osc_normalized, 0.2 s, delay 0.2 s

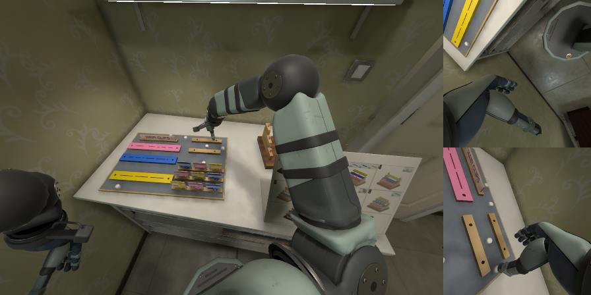R 623 -218 137, -3 -6 -100, 99 -11 -2, 60, tips 12 3 105, 17 75 105, 4 76 105, -10 76 102. L 267 249 225, -71 44 -55, -62 0 79, 81, tips 13 10 103, 18 -89 104, 3 -90 105, -11 -90 102. Base. Head -26 47. Camera 127 -34 607, 61 -30 -73, -43 -90 0

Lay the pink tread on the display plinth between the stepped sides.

[0.002, 0.004, 0.000, 0.000, 0.000, 0.000, -0.49, 0.000, 0.000, 0.000, 0.000, 0.000, 0.000, 0.000, 0.000, 0.000, 0.000, 0.000, 0.000, 0.002, 0.004, -0.001, 0.000, 0.000, 0.000, -1.00, 0.000, 0.000, 0.000, 0.000, 0.000, 0.000, 0.000, 0.000, 0.000, 0.000, 0.000, 0.000, 0.194, 0.285, -0.001, 0.000, 0.000]
